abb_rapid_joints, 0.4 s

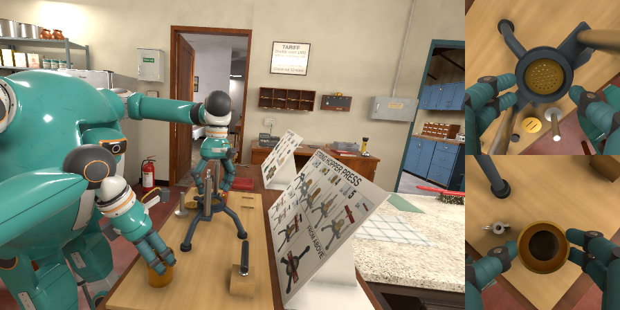R joints 24 56 -11 133 -117 86 -84, 393 -220 75, 33 33 -88, 70 -71 0, 48, tips 0 -33 145, 12 32 146, -12 33 146. L joints 94 28 -62 85 -95 99 -65, 468 -18 158, 0 -1 -100, -76 -64 1, 56, tips 0 37 146, 12 -36 146, -12 -36 146. Torso joints 472. Base. Camera 563 -615 395, -8 97 -22, 99 9 7
T_ROB_R: MoveAbsJ [23.7,55.7,-10.6,132.8,-117.2,86.3,-83.9], vmax, fine, tool0;
T_ROB_R: g_MoveTo 48.0;
T_ROB_R: Set_thumb [0.0,-32.8,145.1];
T_ROB_R: Set_index [11.5,31.9,146.2];
T_ROB_R: Set_middle [-11.5,32.5,146.2];
T_ROB_L: MoveAbsJ [93.8,28.2,-62.1,84.8,-94.7,99.0,-65.2], vmax, fine, tool0;
T_ROB_L: g_MoveTo 56.2;
T_ROB_L: Set_thumb [0.0,37.4,145.5];
T_ROB_L: Set_index [11.5,-35.8,146.1];
T_ROB_L: Set_middle [-11.5,-35.9,146.1];
Set_torso [471.8];
Set_base [0.0,0.0,0.0];

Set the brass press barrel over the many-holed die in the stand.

T_ROB_R: MoveAbsJ [38.5,57.2,-8.4,138.0,-102.2,97.7,-77.3], vmax, fine, tool0;
T_ROB_R: g_MoveTo 32.9;
T_ROB_R: Set_thumb [0.0,-20.0,142.2];
T_ROB_R: Set_index [11.5,22.4,144.3];
T_ROB_R: Set_middle [-11.5,21.9,144.4];
T_ROB_L: MoveAbsJ [90.2,34.8,-53.5,72.7,-88.0,93.6,-93.5], vmax, fine, tool0;
T_ROB_L: g_MoveTo 41.1;
T_ROB_L: Set_thumb [0.0,28.8,145.5];
T_ROB_L: Set_index [11.5,-28.8,146.2];
T_ROB_L: Set_middle [-11.5,-28.9,146.2];
Set_base [-0.1,0.1,0.0];
